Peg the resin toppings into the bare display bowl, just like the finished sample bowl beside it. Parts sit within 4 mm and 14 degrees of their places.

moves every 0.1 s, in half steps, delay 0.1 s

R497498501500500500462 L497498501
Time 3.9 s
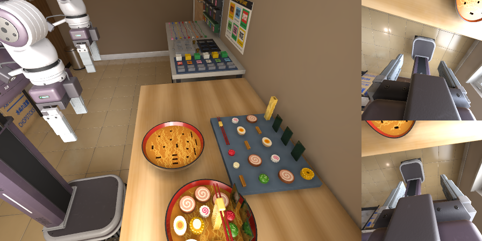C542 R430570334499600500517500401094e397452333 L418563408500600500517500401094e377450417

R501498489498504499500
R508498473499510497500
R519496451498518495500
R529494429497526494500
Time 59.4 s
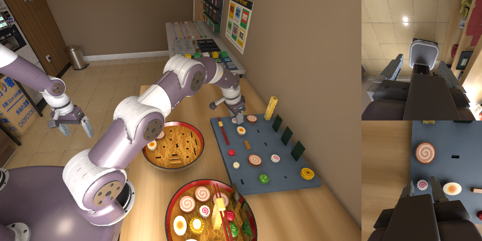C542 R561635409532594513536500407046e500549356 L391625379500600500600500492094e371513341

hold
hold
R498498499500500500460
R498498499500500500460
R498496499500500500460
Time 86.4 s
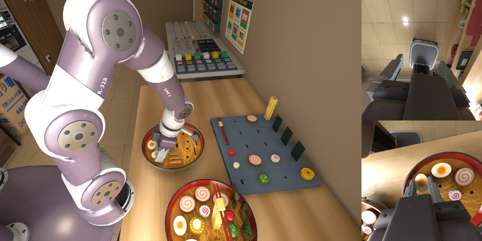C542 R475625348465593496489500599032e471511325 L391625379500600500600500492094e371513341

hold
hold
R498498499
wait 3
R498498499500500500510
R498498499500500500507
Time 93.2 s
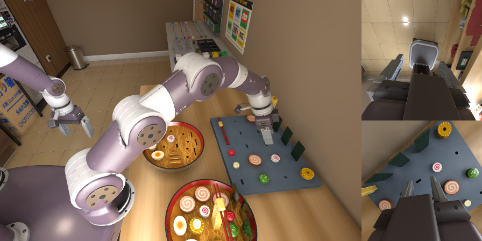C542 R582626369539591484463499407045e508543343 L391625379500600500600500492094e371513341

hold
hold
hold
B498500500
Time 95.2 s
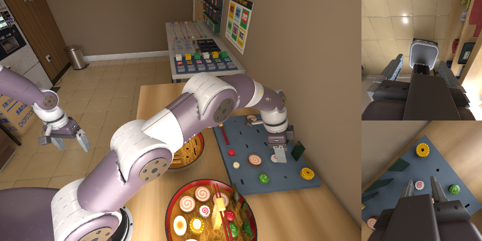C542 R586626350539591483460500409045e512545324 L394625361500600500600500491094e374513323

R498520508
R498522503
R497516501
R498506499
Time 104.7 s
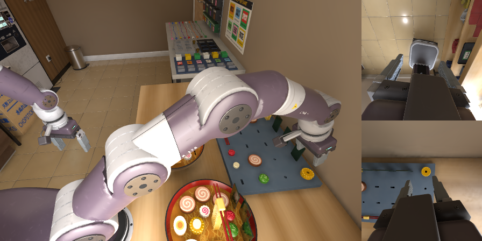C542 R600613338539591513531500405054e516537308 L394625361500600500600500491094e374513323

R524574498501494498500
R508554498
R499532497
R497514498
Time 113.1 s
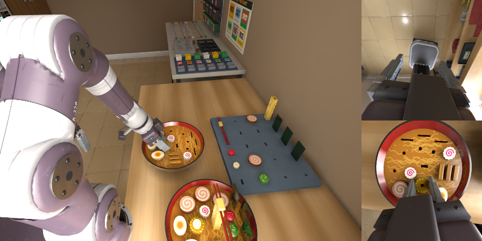C542 R481624361541590516536500407036e455516313 L394625361500600500600500491094e374513323

R499498497500500500507
hold
R498488499
R499472497
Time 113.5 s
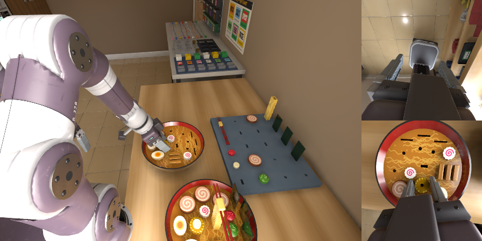C542 R481624361540590515536500407043e455516312 L394625361500600500600500491094e374513323

R503450495499500502500
R510432494e503460467 Le500502500
R533436491497496505500
R561454486492492509495
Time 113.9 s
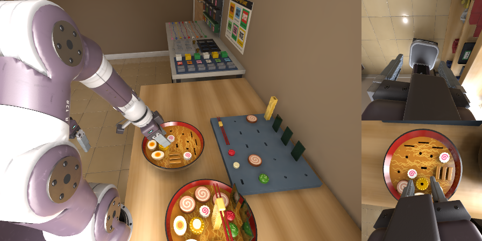C542 R482614361540590516536500407043e455510307 L394625361500600500600500491094e374513323

R582478480490492513500
R592496479491490516500
R596512476491490516500
R595520478491490516500
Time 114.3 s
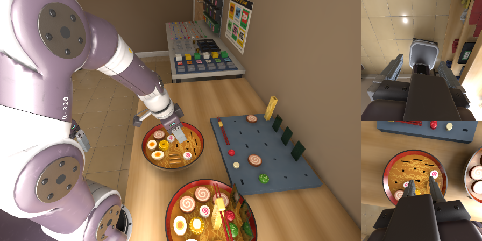C542 R498609357529595513543499410038e461506304 L394625361500600500600500491094e374513323

R595526478491490516500
R595530478490490513500
R592534476490490513500
R592538476492490514500
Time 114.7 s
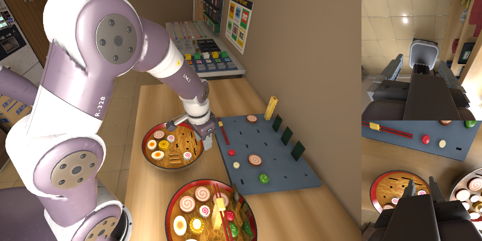C542 R521615353515599507551499414038e480512312 L394625361500600500600500491094e374513323

R589542477492490514500
R586542477491490511500
R573542481492492509500
R554540485495494509500
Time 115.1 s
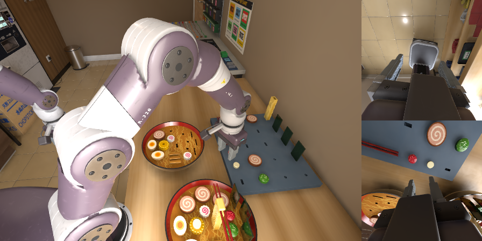C542 R538623349504600502556500417038e494521315 L394625361500600500600500491094e374513323

R531536490
R510530494498498499500
R499520497
hold
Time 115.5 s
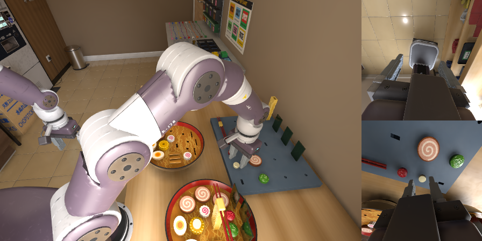C542 R546631347500600500559500419038e503529317 L394625361500600500600500491094e374513323

hold
hold
hold
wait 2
R497508496 Le496506491
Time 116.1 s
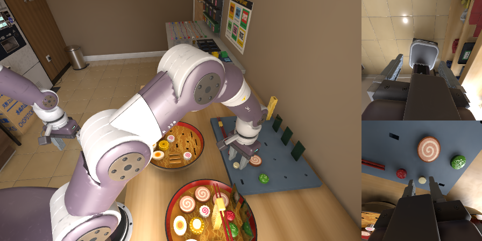C542 R546633347500600500559500419038e503529317 L394625361500600500600500491094e374513323

R497518496
R497518496
R499512497
hold
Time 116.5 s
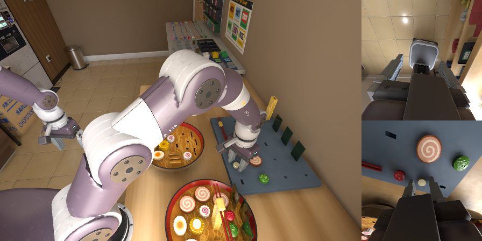C542 R546637346500600500559500419038e504532318 L394625361500600500600500491094e374514322

R498500499
R498498499500500500462
hold
hold
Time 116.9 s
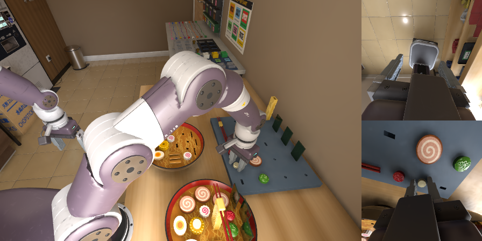C542 R546637346500600500559500419021e504532318 L394625361500600500600500491094e374514322

hold
R498494499
R497478498
R494460499
R477440503
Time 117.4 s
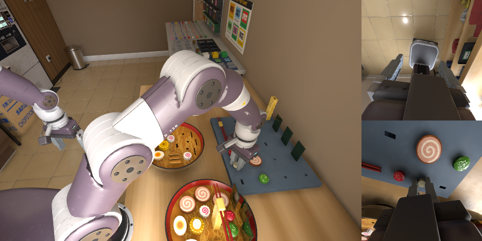C542 R546634346500600500559500419020e502530317 L394625361500600500600500491094e374514322

R454428508
R430434514
R412448517
R401462520
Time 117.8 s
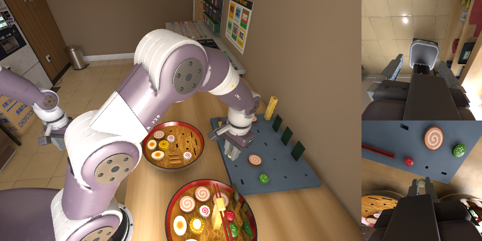C542 R537622348501600500559499419020e493522315 L394625361500600500600500491094e374514322

R398470523
R396476522
R392482520
R392486520501500503500
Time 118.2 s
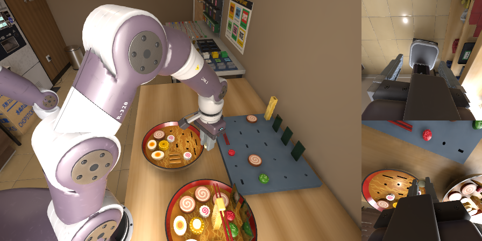C542 R513615354501600499559499419020e476512313 L394625361500600500600500491094e374514322

R393490523
R393494523
R396498522
R412506517
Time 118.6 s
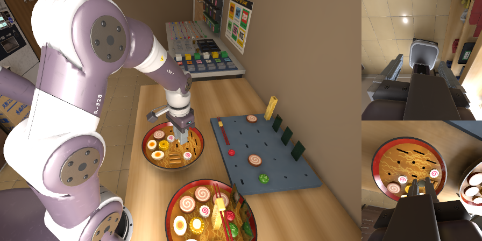C542 R493613358501600500559499419020e468510312 L394625361500600500600500491094e374514322

R433514513
R464520507
R487524502
R498516499
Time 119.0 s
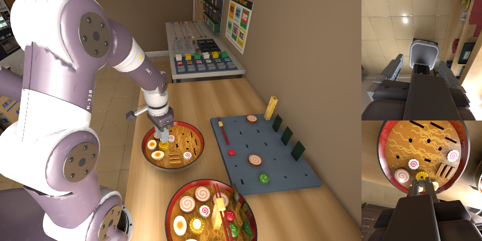C542 R479616361501600500559499419020e463510314 L394625361500600500600500491094e374514322

hold
hold
hold
hold
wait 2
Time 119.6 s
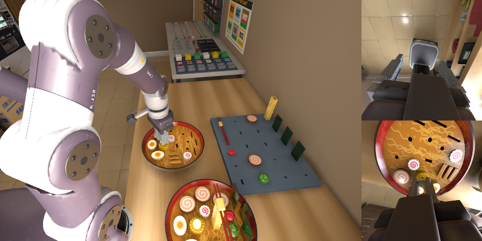C542 R479618361500600500559500419020e463511315 L394625361500600500600500491094e374514322

hold
R499500497
R500502496504500497500
R502504497
R499506497501500498500
R499508497
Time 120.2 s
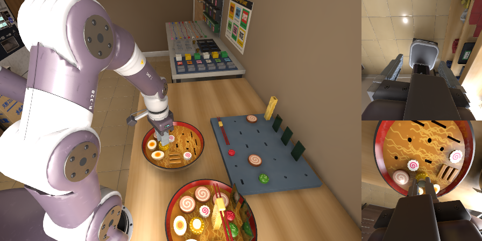C542 R479619361501600501559500419020e463511315 L394625361500600500600500491094e374514322

R499510497
R498510499
R498508499
R499504497
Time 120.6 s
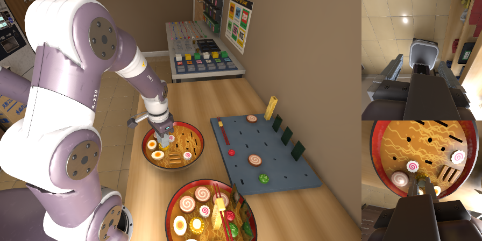C542 R479622361502600501559500419020e464512316 L394625361500600500600500491094e374514322

R499502497
hold
hold
R499498497
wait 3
R500498500500500500510
R500498500500500500507
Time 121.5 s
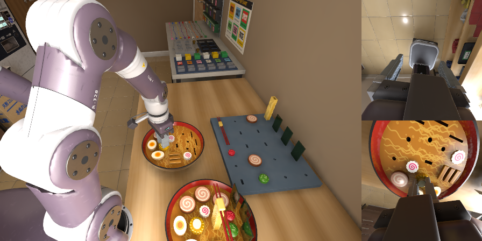C542 R479622361502600501559500419020e464512316 L394625361500600500600500491094e374514322

hold
hold
R499492497
R499476497
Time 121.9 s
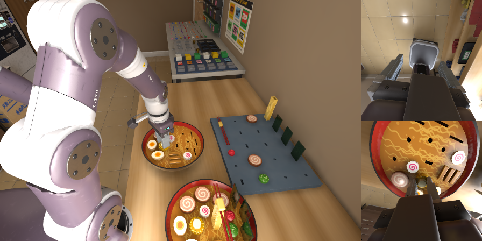C542 R479622361502600501559500419027e464512317 L394625361500600500600500491094e374514322

R512464495501498498500
R539462492504492497500
R569470491507488495540
R594482488508484493500
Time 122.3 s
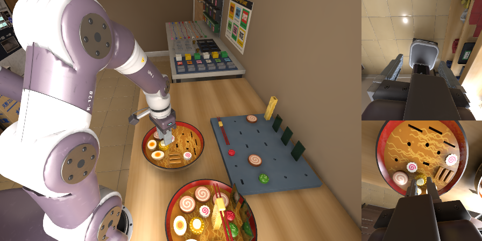C542 R483616360502600503561501421027e464510312 L394625361500600500600500491094e374514322

R605496488508482491500
R608504487508482491500
R608508487508482491500
R609512486510482490500
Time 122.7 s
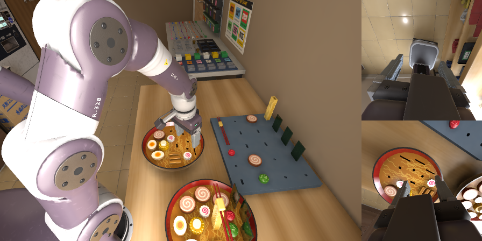C542 R505614358506599510571502429067e472511310 L394625361500600500600500491094e374514322

R609516486510482490500
R609518486509482489500
R608520487509482489500
R606522486510482490500
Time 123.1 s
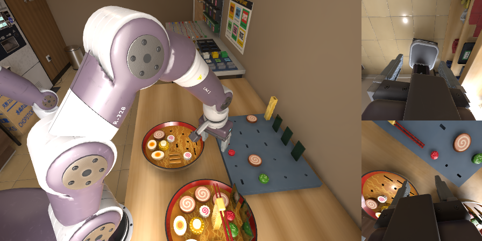C542 R529617356510598518580503440067e484515311 L394625361500600500600500491094e374514322

R606524486510482490500
R604524487509482489500
R596526488508484491500
R581528491508486493500
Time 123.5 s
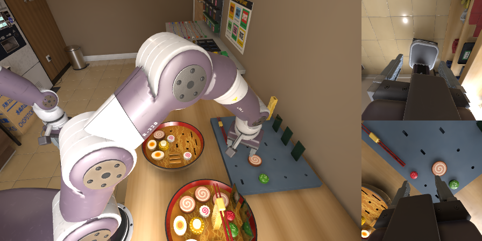C542 R555624353513595527589501454067e502527310 L394625361500600500600500491094e374514322

R557528493506490494500
R527528497503496495500
R505524498
hold
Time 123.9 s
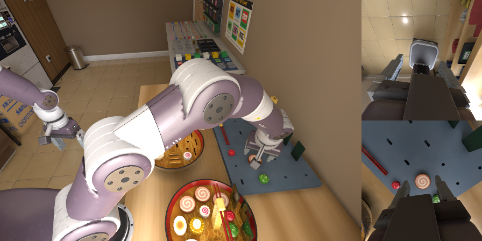C542 R565630352513594531591500459067e508533310 L394625361500600500600500491094e374514322

R498502499
R498498499
hold
hold
hold
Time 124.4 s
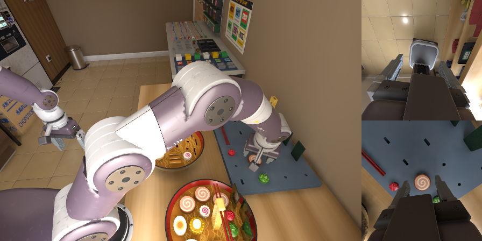C542 R565631352514594531591500459067e508534311 L394625361500600500600500491094e374514322

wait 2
R497508496
R497520496
R497520496
R497514496
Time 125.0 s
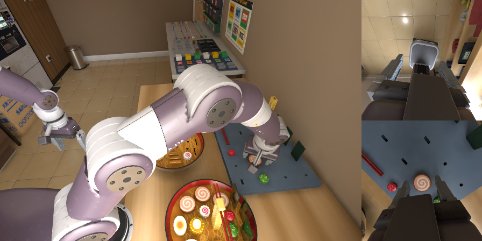C542 R565634352514594531591500459067e509535311 L394625361500600500600500491094e374514322

R497508498
hold
hold
R498496499500500500460
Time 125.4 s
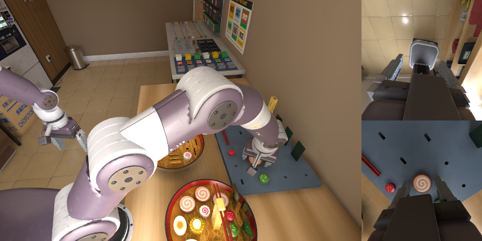C542 R565636352514594531591500459067e509536311 L394625361500600500600500491094e374514322

R499496497500500500460
R499496497500500500460
R498498499500500500490
R498494499501500498490
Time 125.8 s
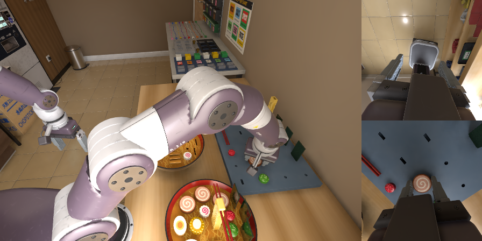C542 R565636352514594531591500459049e510536311 L394625361500600500600500491094e374514322

R498480499501500498490
R496462500
R484444505
R467436509
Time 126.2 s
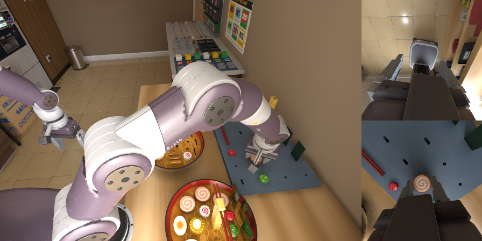C542 R564631352515594531591499459049e508534310 L394625361500600500600500491094e374514322

R444440519
R423450528
R411462535
R407472535
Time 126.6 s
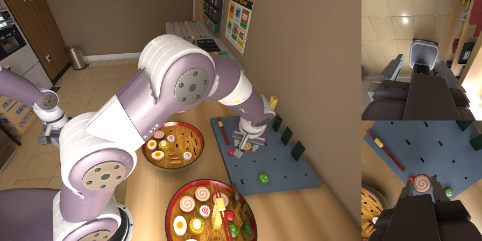C542 R551619357516594531591499459049e497524310 L394625361500600500600500491094e374514322

R405480534
R404484536501498503500
R405486538
R404490536
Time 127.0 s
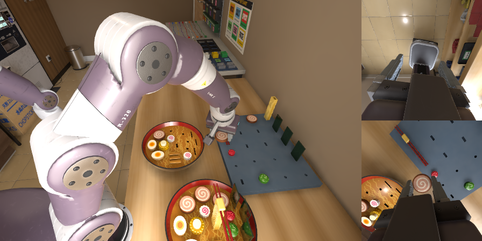C542 R531615365515594531591499459049e485517311 L394625361500600500600500491094e374514322

R402492536
R402494536499500502500
R402498536
R404500536
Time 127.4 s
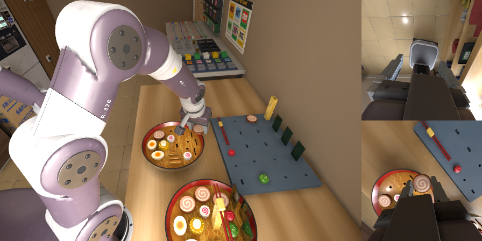C542 R508614374515594531591499459049e472513313 L394625361500600500600500491094e374514322

R404502536
R409504536
R422510529
R443516520
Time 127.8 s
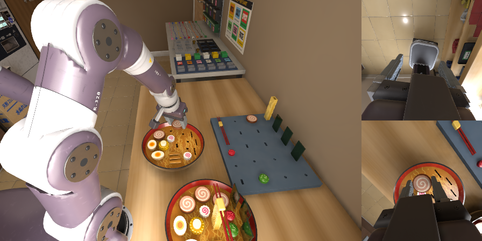C542 R491615381515594531591499459049e466512316 L394625361500600500600500491094e374514322

R468522512
R487524502
R497514498
hold
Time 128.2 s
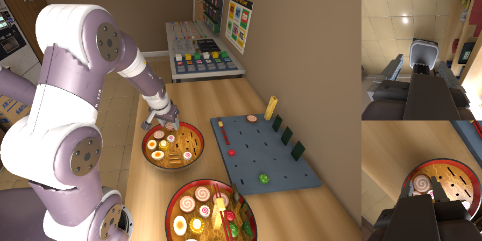C542 R485620383514594531591500459049e463514320 L394625361500600500600500491094e374514322

hold
hold
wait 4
R499500497
R499502497503500499500
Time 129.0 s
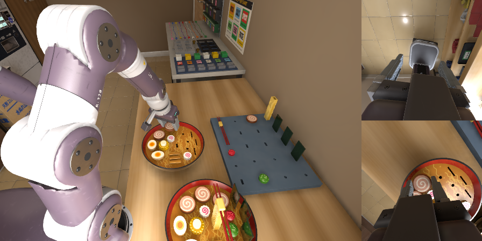C542 R485620383514594531591500460049e464514320 L394625361500600500600500491094e374514322

R499506497
R500508496503500499500
R499508497
R499508497
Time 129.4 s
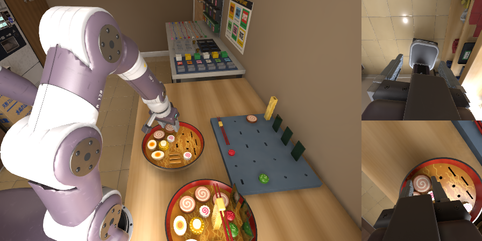C542 R485622383514593533591500460049e464515320 L394625361500600500600500491094e374514322

R499508497
R501508498
R499508497
R499508497
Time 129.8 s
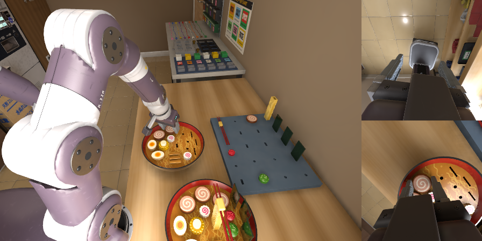C542 R485624382514593533591500460049e464516322 L394625361500600500600500491094e374514322

R500506500
hold
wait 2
R500498500
hold
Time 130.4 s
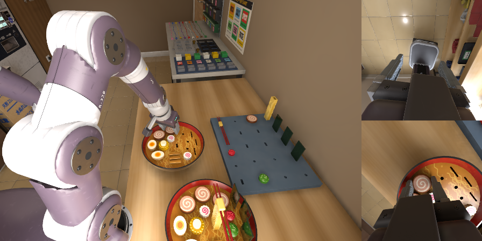C542 R485625383514593533591500460049e464517322 L394625361500600500600500491094e374514322

hold
hold
R499498497500500500510
R499498497500500500507
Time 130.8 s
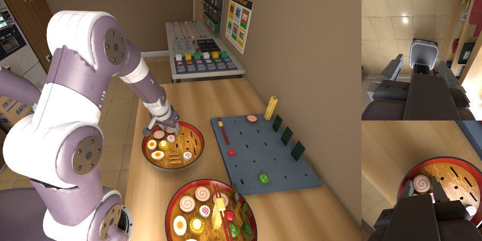C542 R485625383514593532591500460059e464517322 L394625361500600500600500491094e374514322

hold
R499486497
R499468497
R512450495500504500500
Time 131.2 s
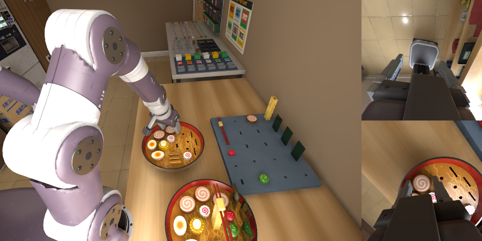C542 R485623383514593533591500460056e464516322 L394625361500600500600500491094e374514322

R529440493500510500511
R559452489500518500500
R586474486500526500500
R603494484500532500500
